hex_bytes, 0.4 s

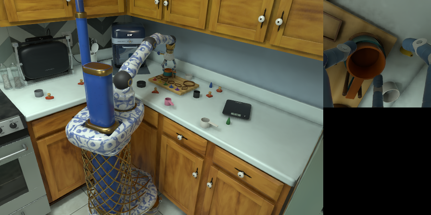R 82 702 1905, -5 97 23, 72 -12 68, 78, tips 0 -44 147, 45 26 147, -38 24 147. Base. Camera 795, 2 50 87, 100 -4 0

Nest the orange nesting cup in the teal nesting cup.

7FF80181B8008008008D9800800800800800800800800800800800800
